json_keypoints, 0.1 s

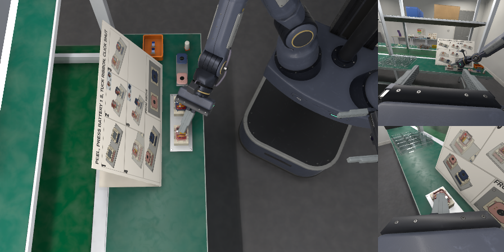R 500 -371 53, 83 -1 -56, 0 -100 0, 0. L 378 45 237, 52 -85 -7, -85 -52 -2, 110. Base. Camera 827 -190 1134, -30 -15 -94, -46 89 1
{"right": {"points": [400.3, -369.9, 119.8, 499.9, -360.6, 52.8, 499.8, -380.6, 52.9]}, "left": {"points": [315.1, 146.9, 245.9, 322.7, 10.9, 236.3, 433.3, 79.2, 238.6]}, "base": [0.0, 0.0, 0.000]}

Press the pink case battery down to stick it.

{"right": {"points": [400.0, -370.2, 115.0, 498.1, -360.6, 45.9, 498.0, -380.6, 45.9]}, "left": {"points": [315.5, 146.5, 246.1, 323.1, 10.6, 236.4, 433.7, 78.8, 238.7]}}
